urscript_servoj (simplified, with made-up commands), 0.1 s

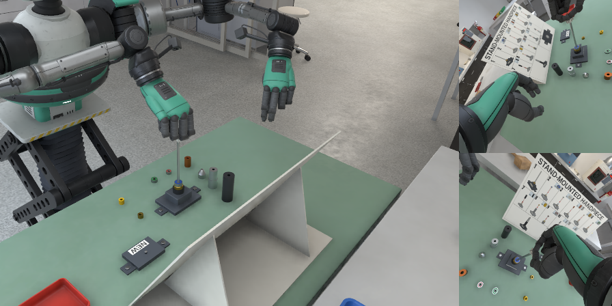R joints 105 28 -83 109 -116 89 -100, 501 10 178, -1 6 -100, 100 0 -1, 0, tips 17 41 106, 19 52 108, 6 43 74, -10 41 66, -22 39 59. L joints 118 63 -103 88 119 -63 -34, 564 263 175, 1 -1 -100, -58 81 -1, 27, tips 15 -26 124, 24 -68 126, 7 -67 125, -10 -40 66, -22 -39 60. Torso joints 221. Base. Camera 1066 -528 656, -51 66 -55, 76 64 6
right: servoj([1.8385, 0.4931, -1.4407, 1.8950, -2.0295, 1.5466, -1.7383])
right: rq_move(255)
right: set_thumb([0.017, 0.041, 0.106])
right: set_index([0.019, 0.052, 0.108])
right: set_middle([0.006, 0.043, 0.074])
right: set_ring([-0.010, 0.041, 0.066])
right: set_little([-0.022, 0.039, 0.059])
left: servoj([2.0678, 1.0920, -1.7932, 1.5300, 2.0713, -1.1001, -0.5887])
left: rq_move(184)
left: set_thumb([0.015, -0.026, 0.124])
left: set_index([0.024, -0.068, 0.126])
left: set_middle([0.007, -0.067, 0.125])
left: set_ring([-0.010, -0.040, 0.066])
left: set_little([-0.022, -0.039, 0.060])
set_torso([0.221])
set_base([0.000, 0.000, 0.0000])

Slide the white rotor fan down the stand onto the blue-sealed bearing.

right: servoj([1.8239, 0.4950, -1.4553, 1.9007, -2.0454, 1.5353, -1.7302])
right: rq_move(254)
right: set_thumb([0.018, 0.044, 0.104])
right: set_index([0.020, 0.047, 0.105])
right: set_middle([0.006, 0.043, 0.071])
right: set_ring([-0.010, 0.041, 0.063])
right: set_little([-0.021, 0.039, 0.057])
left: servoj([2.0671, 1.0888, -1.7929, 1.5250, 2.0726, -1.1017, -0.5903])
left: set_thumb([0.015, -0.026, 0.125])
left: set_little([-0.021, -0.039, 0.060])
set_base([0.000, 0.000, 0.0001])
